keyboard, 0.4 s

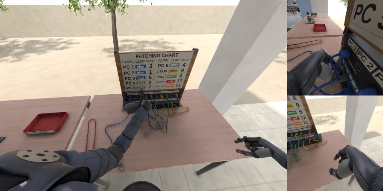R 446 476 174, -57 77 30, 47 0 88, 17, tips 15 24 124, 15 70 125, 6 43 74, -10 40 66, -21 39 60. L -106 591 524, -9 77 64, 99 0 14, 4, tips 14 -34 123, 16 -61 124, 7 -45 63, -10 -43 56, -22 -42 51. Base. Head 20 42. Camera 1471, 0 67 74, 100 0 0

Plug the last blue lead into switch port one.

R> x1 L> d1 r1 w6 x4 thumb 0 -8 -2 index 1 7 -2
